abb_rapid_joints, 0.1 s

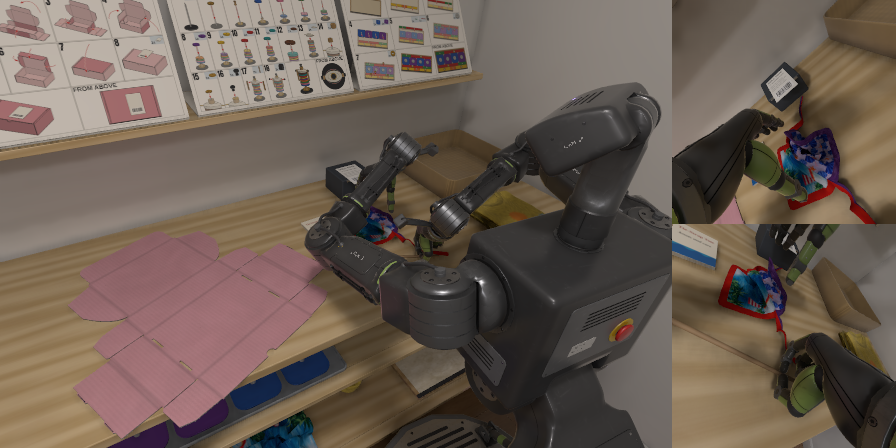R joints 97 12 -106 120 61 -99 133, 392 -19 775, 0 1 -100, 91 -42 -1, 0, tips 18 37 106, 22 52 108, 7 45 63, -10 42 56, -22 42 51. L joints 72 11 -58 86 34 -98 58, 577 13 859, 1 0 -100, -100 -4 0, 96, tips 15 12 123, 21 -105 125, 4 -106 126, -12 -106 122, -27 -100 104. Torso joints 263. Base. Camera -291 546 1466, 75 -34 -57, -40 -91 2
T_ROB_R: MoveAbsJ [96.5,11.9,-105.9,119.7,61.2,-99.3,133.4], vmax, fine, tool0;
T_ROB_R: g_MoveTo 0.0;
T_ROB_R: Set_thumb [18.4,36.9,106.4];
T_ROB_R: Set_index [21.7,51.6,107.8];
T_ROB_R: Set_middle [6.5,44.6,62.7];
T_ROB_R: Set_ring [-10.0,42.4,56.0];
T_ROB_R: Set_little [-21.9,41.5,50.9];
T_ROB_L: MoveAbsJ [72.4,10.7,-58.5,86.4,34.2,-97.9,58.0], vmax, fine, tool0;
T_ROB_L: g_MoveTo 96.0;
T_ROB_L: Set_thumb [14.9,12.2,123.0];
T_ROB_L: Set_index [21.2,-104.7,124.6];
T_ROB_L: Set_middle [4.1,-106.1,125.6];
T_ROB_L: Set_ring [-12.4,-105.7,121.7];
T_ROB_L: Set_little [-27.1,-100.5,104.3];
Set_torso [262.7];
Set_base [0.0,0.0,0.0];

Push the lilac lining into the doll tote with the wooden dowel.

T_ROB_R: MoveAbsJ [96.7,12.2,-105.8,119.8,61.3,-99.3,133.2], vmax, fine, tool0;
T_ROB_R: Set_thumb [20.3,45.0,102.3];
T_ROB_R: Set_index [21.0,44.7,103.6];
T_ROB_R: Set_middle [6.6,44.7,62.6];
T_ROB_R: Set_ring [-10.1,42.7,56.0];
T_ROB_R: Set_little [-21.5,41.5,50.7];
T_ROB_L: MoveAbsJ [72.4,10.6,-58.5,86.4,34.0,-98.2,58.5], vmax, fine, tool0;
T_ROB_L: g_MoveTo 95.9;
T_ROB_L: Set_thumb [15.0,11.7,123.1];
T_ROB_L: Set_index [21.2,-105.5,124.3];
T_ROB_L: Set_middle [4.3,-106.3,125.7];
T_ROB_L: Set_ring [-12.4,-107.3,121.3];
T_ROB_L: Set_little [-27.8,-104.0,101.7];
